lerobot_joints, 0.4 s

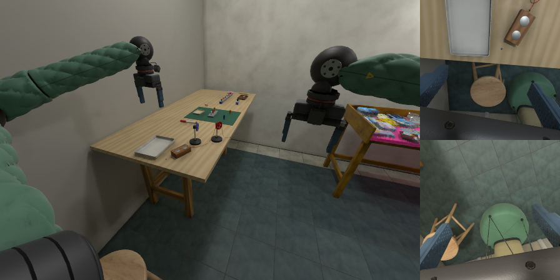R joints 104 30 -84 112 -74 97 -96, 642 10 260, 0 0 -100, 0 -100 0, 110. L joints 148 81 -129 103 102 -106 21, 618 638 293, 0 0 -100, 0 -100 0, 110. Torso joints 527. Camera 139 50 511, 75 44 -50, 51 -86 0
{"right_j1.pos": 104.3, "right_j2.pos": 30.0, "right_j3.pos": -84.2, "right_j4.pos": 111.9, "right_j5.pos": -73.9, "right_j6.pos": 97.0, "right_j7.pos": -96.5, "right_grip.pos": 100, "left_j1.pos": 148.3, "left_j2.pos": 80.9, "left_j3.pos": -129.2, "left_j4.pos": 103.4, "left_j5.pos": 101.9, "left_j6.pos": -105.9, "left_j7.pos": 21.1, "left_grip.pos": 100, "t1.pos": 526.8}

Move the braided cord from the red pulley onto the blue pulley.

{"right_j1.pos": 104.3, "right_j2.pos": 30.0, "right_j3.pos": -84.2, "right_j4.pos": 111.9, "right_j5.pos": -73.9, "right_j6.pos": 97.1, "right_j7.pos": -96.4, "right_grip.pos": 100, "left_j1.pos": 145.3, "left_j2.pos": 79.6, "left_j3.pos": -127.3, "left_j4.pos": 102.7, "left_j5.pos": 102.3, "left_j6.pos": -104.8, "left_j7.pos": 21.1, "left_grip.pos": 63, "t1.pos": 526.9}
